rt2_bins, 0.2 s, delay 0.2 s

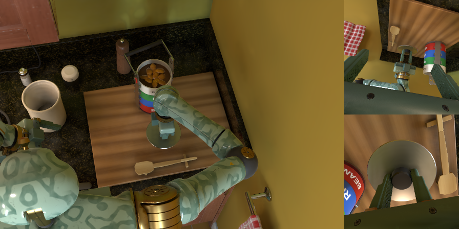R 401 -332 94, 0 0 -100, -100 5 0, 33. L 326 -1 256, 3 -71 -70, 100 4 1, 110. Base. Camera -253 -162 1489, 45 -13 -88, -18 -98 5

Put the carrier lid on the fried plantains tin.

0 132 128 164 128 128 128 255 128 128 128 128 128 128 0 128 128 128
